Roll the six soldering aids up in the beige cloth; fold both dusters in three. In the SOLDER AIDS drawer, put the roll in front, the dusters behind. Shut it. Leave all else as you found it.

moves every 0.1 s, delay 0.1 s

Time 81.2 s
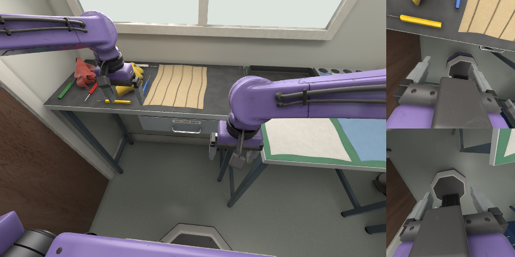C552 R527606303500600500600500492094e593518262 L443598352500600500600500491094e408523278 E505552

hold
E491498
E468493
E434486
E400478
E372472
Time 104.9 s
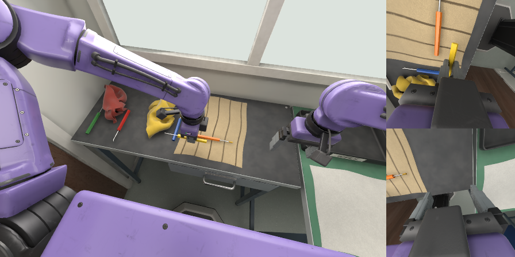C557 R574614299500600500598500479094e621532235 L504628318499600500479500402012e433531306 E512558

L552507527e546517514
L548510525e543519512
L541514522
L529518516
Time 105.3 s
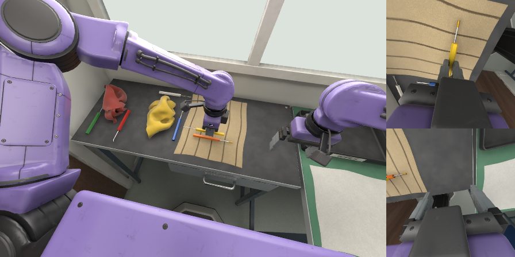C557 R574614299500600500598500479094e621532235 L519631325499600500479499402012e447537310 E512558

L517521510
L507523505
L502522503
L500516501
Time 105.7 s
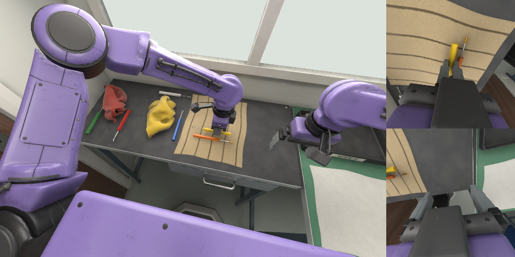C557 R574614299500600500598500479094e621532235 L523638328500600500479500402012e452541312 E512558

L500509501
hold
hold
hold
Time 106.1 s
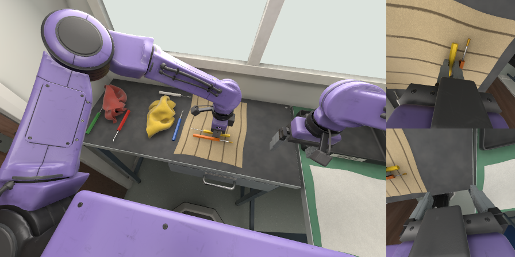C557 R574614299500600500598500479094e621532235 L524640328500600500479500402012e453542313 E512558

hold
hold
L500500501500500500510
L500500501500500500505
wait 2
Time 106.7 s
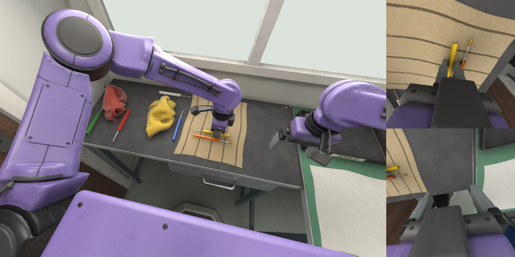C557 R574614299500600500598500479094e621532235 L524640328500600500479500402017e453542313 E512558

hold
L499488500
L499477500
L497467500e488486494
L495466500500498500500
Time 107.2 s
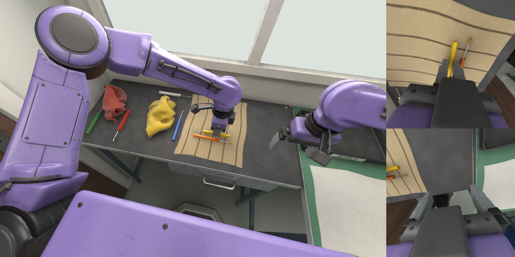C557 R574614299500600500598500479094e621532235 L523635329500600500479500402017e451540311 E512558

L490474499500492500500
L486482500500485500500
L482491499500479500500
L479495500500477500500
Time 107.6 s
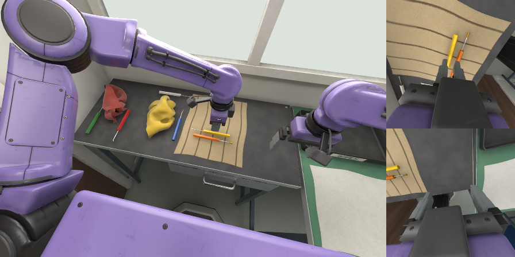C557 R574614299500600500598500479094e621532235 L520627328500600501491501400017e447534309 E512558

L477497500500476500500
L476497500500476500500e485488493
L476498499499475500500
L476498499499475500503
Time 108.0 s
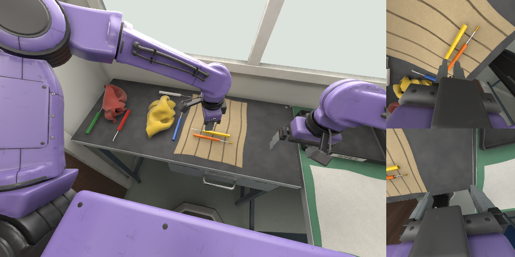C557 R574614299500600500598500479094e621532235 L511627328500600500521500402017e442530306 E512558

L476498499500475500500
L476498499500476500500
L477497500500476500500
L477497500500476500500
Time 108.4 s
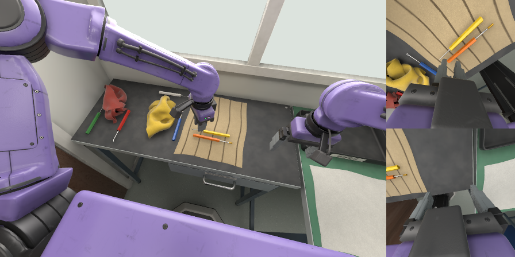C557 R574614299500600500598500479094e621532235 L504626328500600500546500411020e438526303 E512558

L477497500500475500500e488490489
L476498500500475501500
L476498499499475500500
L476498499499476500500
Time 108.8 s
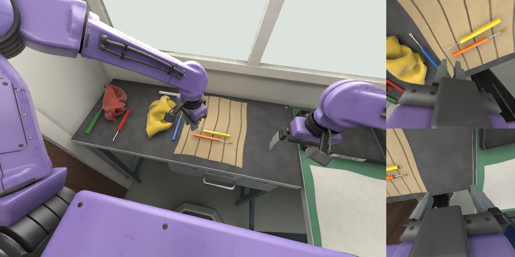C557 R574614299500600500598500479094e621532235 L497625328500600501566500425020e435522299 E512558

L476498499500476500500
L477498500500476500503
L478498500500476501500
L478500500500476500500e492492489
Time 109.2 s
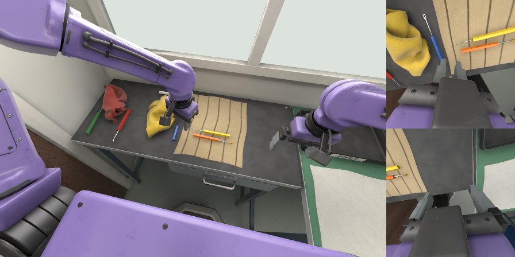C557 R574614299500600500598500479094e621532235 L490625328501600500584500445023e432519295 E512558

L479504500500476500500e495494491
L480510500500476500500e498496495
L484519501500478500500
L488525501500481500500
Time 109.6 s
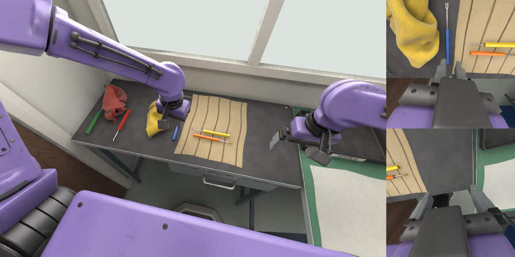C557 R574614299500600500598500479094e622532235 L484627328500600500595500469023e431517293 E512558

L493522501500487500500
hold
hold
hold
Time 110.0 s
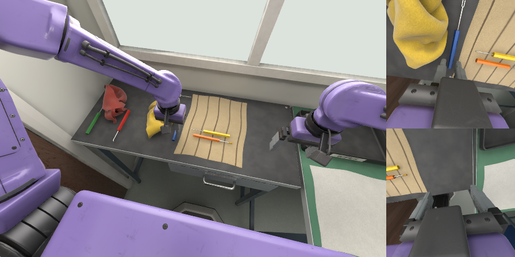C557 R574614299500600500598500479094e621532235 L482633328500600500598500480023e433518294 E512558

hold
hold
L501508500
L502515499500499501500
L502522499
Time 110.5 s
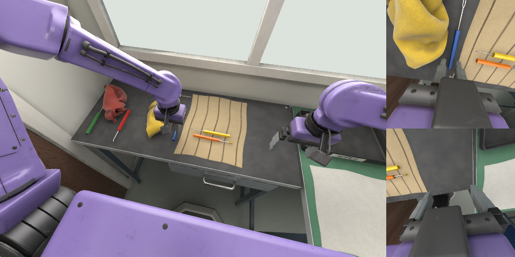C557 R574614299500600500598500479094e621532235 L482635328500600500598500480023e435519295 E512558

L502522499
L502517499
hold
hold
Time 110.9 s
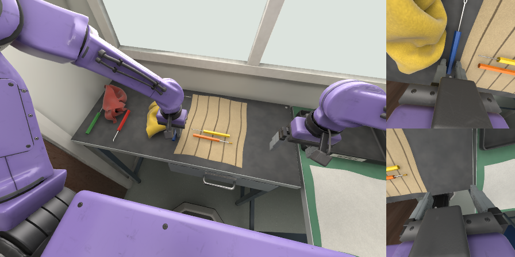C557 R574614299500600500598500479094e621532235 L483640327499600500598501481023e439521298 E512558

L500500500500500500485
hold
hold
hold
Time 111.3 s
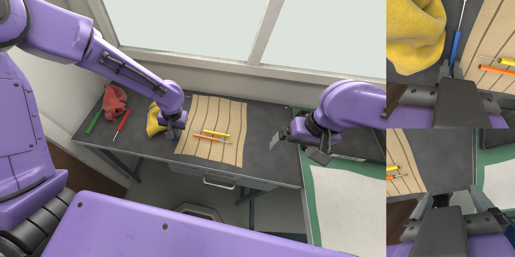C557 R574614299500600500598500479094e621532235 L483641327499600500598501481012e439521298 E512558

hold
L499500500500500500495
hold
L500500500500500500504
L500500500
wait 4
L500489500
L501478500500501499500e485493491
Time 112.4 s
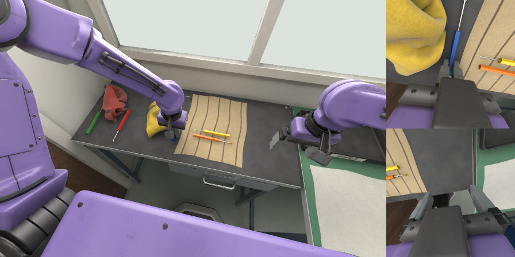C557 R574614299500600500598500479094e621532235 L483640327499600500598501481012e439521298 E512558

L503468500e482491487
L505467499499503499500
L507474500499508500500
L509483500499514500500
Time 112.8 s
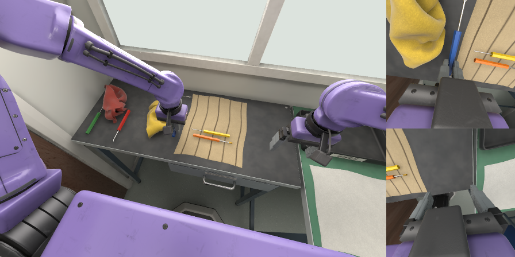C557 R574614299500600500598500479094e622532235 L484630328500600500598500478012e433518294 E512558

L511491500500520500500
L511495500500522500500
L512497500500523500500
L512498500500524500500
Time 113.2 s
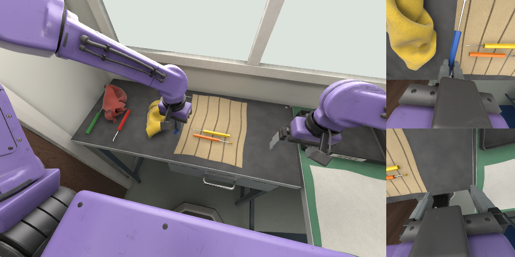C557 R574614299500600500598500479094e621532235 L487628328500600500590500457012e432519295 E512558

L513500500500524500500e498510510
L513500500500524500500e498510511
L514500501500524499500e499511511
L514500501500524499500e500510510
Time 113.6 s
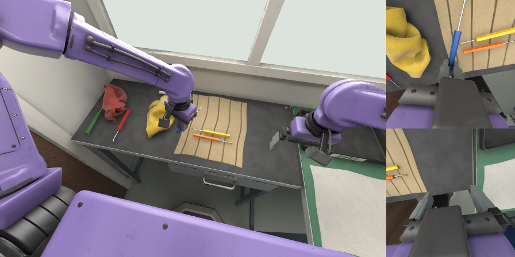C557 R574614299500600500598500479094e621532235 L491628328500600499576500435012e432522298 E512558

L514500500500524499500e501510510
L513500500501523500500e502509509
L514499500501523500500
L514500500500523500500
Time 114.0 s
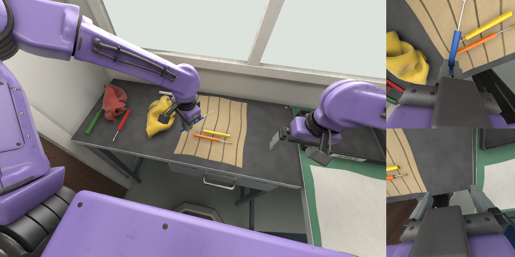C557 R574614299500600500598500479094e621532235 L496628328500600500556500417012e432525301 E512558

L514500500500524500500
L514500500500524500500
L513500500500524500500
L513500500500524500500
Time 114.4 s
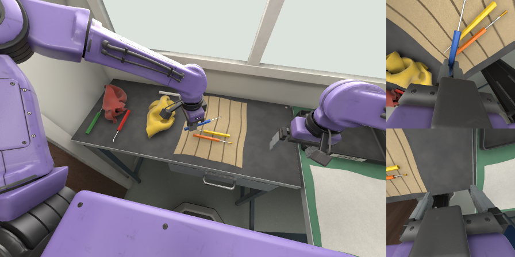C557 R574614299500600500598500479094e621532235 L500628328500600500533500405012e434528304 E512558

L513500500500524500500e502512509
L513500500500524499500
L512501500500524499500
L511502501500523499500
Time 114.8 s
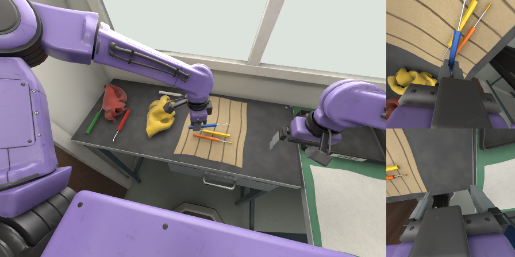C557 R574614299500600500598500479094e621532235 L504628328500600499507499400012e434531306 E512558

L511505500500522500500
L510507500501519500500
L509512500501514500500
L506517500500509500500
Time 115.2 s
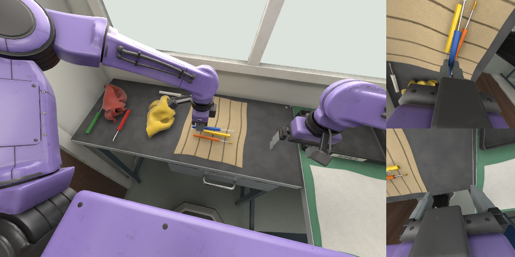C557 R574614299500600500598500479094e621532235 L508630328500600500485500401012e436534309 E512558

L503522500500505500500
L501522500500503500500e505513508
L500516500
hold
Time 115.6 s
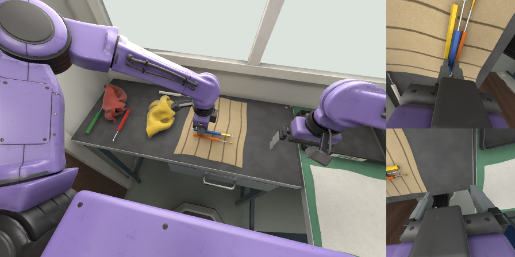C557 R574614299500600500598500479094e621532235 L508636328500600500480500402012e438538311 E512558

L500503500
hold
hold
hold
L500500500500501500510
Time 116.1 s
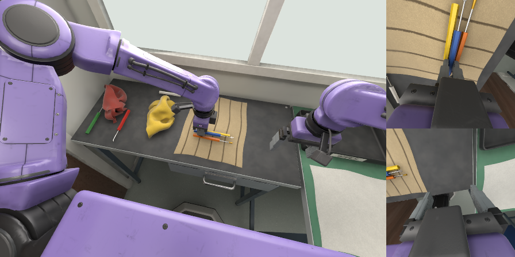C557 R574614299500600500598500479094e621532235 L508637328500600500480500402012e439538312 E512558

L500500500500501500508
hold
hold
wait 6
L500486500
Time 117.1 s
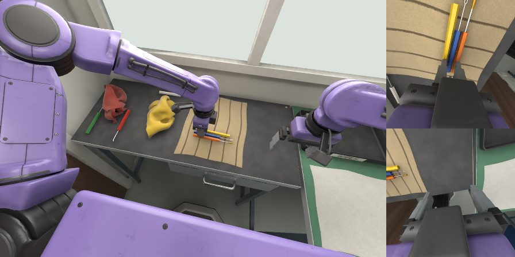C557 R574614299500600500598500479094e621532235 L509637328500600500479500402020e439539312 E512558

L498474503
L495468515502499499500
L490473528504499499500
L486483541506499499500e485501499
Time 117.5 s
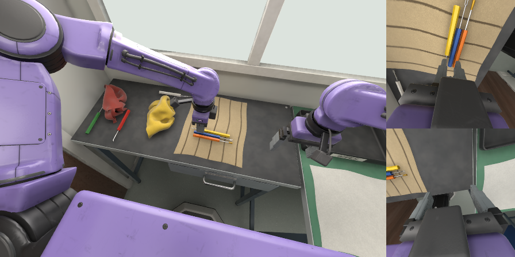C557 R574614299500600500598500479094e621532235 L507629332501600502479502402020e435535310 E512558

L483490549506500499503
L482495554507500499500
L481497555508500499500
L481497555508499499500
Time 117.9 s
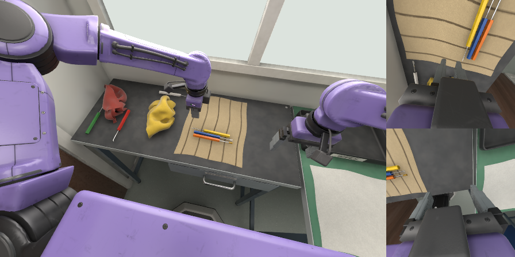C557 R574614299500600500598500479094e621532235 L502627347502600508480509402023e431537310 E512558

L481497555508499498500e490512505
L479498554508499498500e489513505
L476501551508500498500e487514505
L475503543e488512504
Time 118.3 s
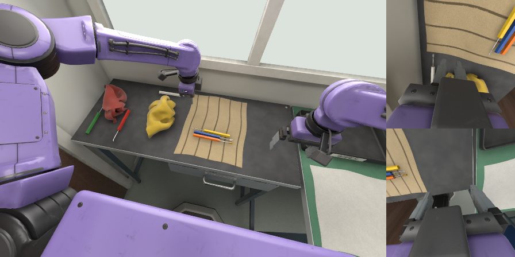C557 R574614299500600500598500479094e621532235 L495626365504599517481517403023e428541312 E512558

L475506533e488512503
L474508524502500500500e488511502
L473511518e486511501
L472512516
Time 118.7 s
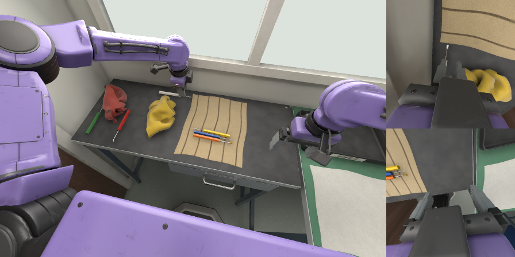C557 R574614299500600500598500479094e621532235 L486629374504598520481520404023e424545312 E512558

L473511514
L481508510
hold
L496502502
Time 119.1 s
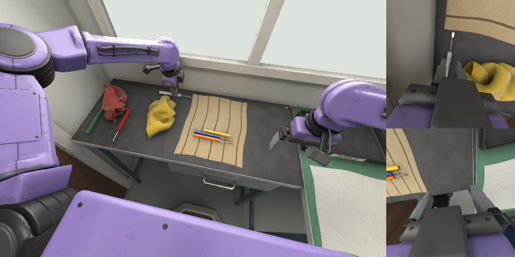C557 R574614299500600500598500479094e622532235 L480631377504598520481520404023e421548312 E512558

hold
L499500500
hold
L500502501
L501508502
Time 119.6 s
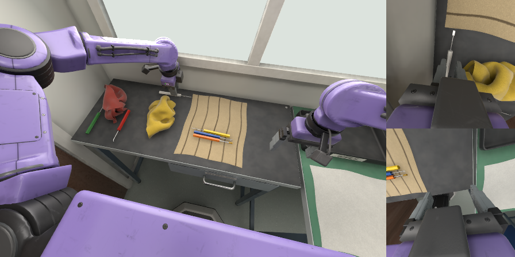C557 R574614299500600500598500479094e621532235 L480632378504598520481520404023e421548312 E512558

L502513504
L502517505500499500500
L502518506
L502518505
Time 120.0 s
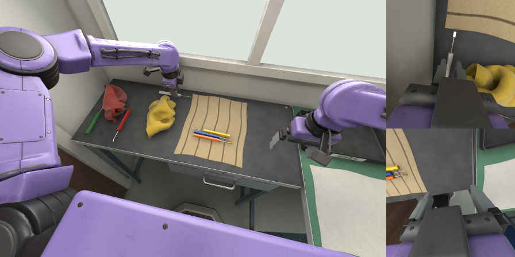C557 R574614299500600500598500479094e621532235 L480636379504598520481520404023e423550314 E512558

L502515504501500500485
L501510502
hold
L500505500
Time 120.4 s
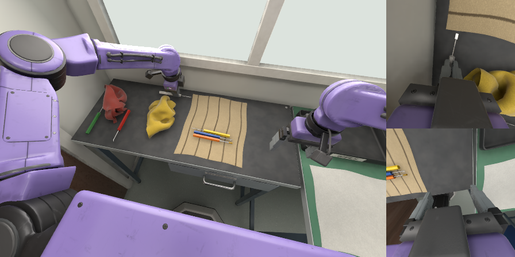C557 R574614299500600500598500479094e621532236 L481639381504598521482522404007e424551315 E512558

hold
L500505500499500500500
hold
hold
L500505500499500500514
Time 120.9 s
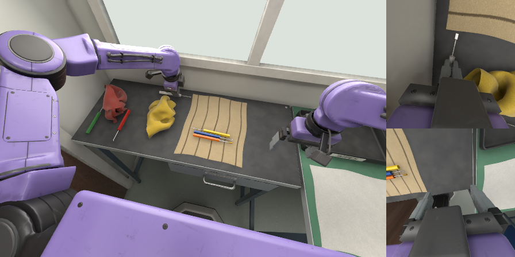C557 R574614299500600500598500479094e621532236 L480639381504598521482522404007e424551315 E512558

hold
hold
hold
hold
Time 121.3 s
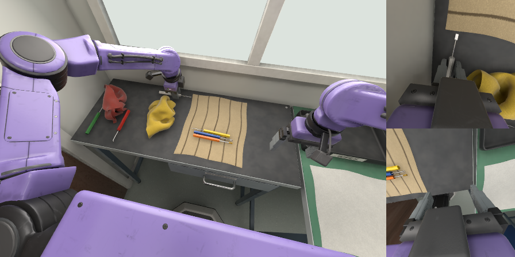C557 R574614299500600500598500479094e621532235 L480640380504598520482521404021e424552315 E512558

hold
hold
hold
hold
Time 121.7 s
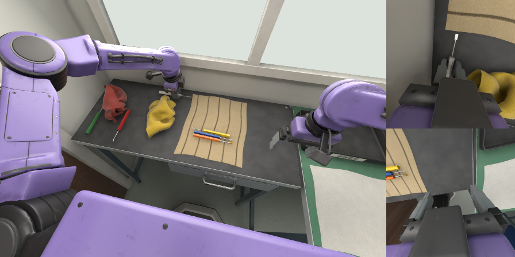C557 R574614299500600500598500479094e621532235 L480640380504598520482521404021e424552315 E512558

hold
L500501500
L500502500
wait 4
L500501500500500500488
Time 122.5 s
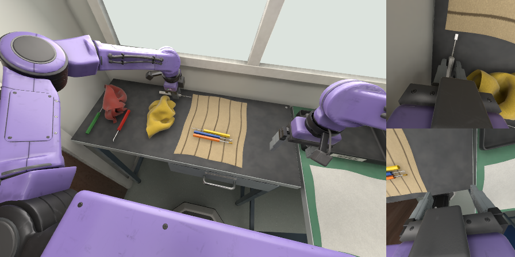C557 R574614299500600500598500479094e621532235 L480641380504598520482521404021e424552315 E512558

hold
hold
hold
hold
L500501500500500500496
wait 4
L499493498
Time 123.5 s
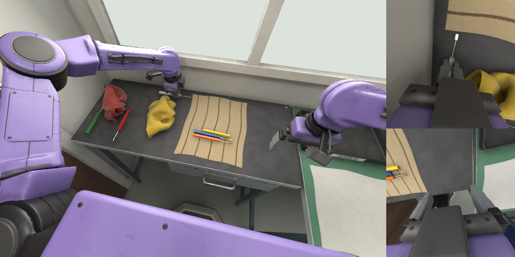C557 R574614299500600500598500479094e621532235 L481641380504598521481521404012e424552315 E512558

L499484496e493494496
L500477494
L504473492
L515476486499500500500
